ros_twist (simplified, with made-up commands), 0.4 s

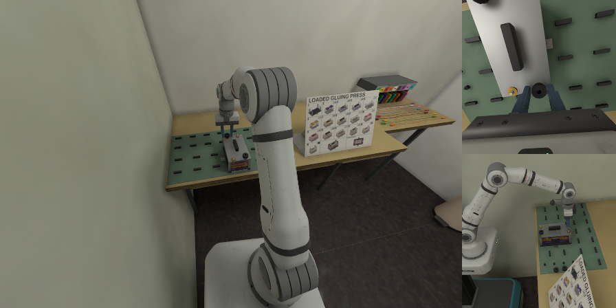R 638 97 951, 0 0 -100, -2 100 0, 33. Camera 4 142 1456, 69 -7 -72, -10 -99 0

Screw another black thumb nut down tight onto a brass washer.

twist: {linear: {x: 0.001, y: 0.000, z: 0.000}, angular: {x: 0.00, y: 0.00, z: 0.01}}
gripper: {position: 0.015}
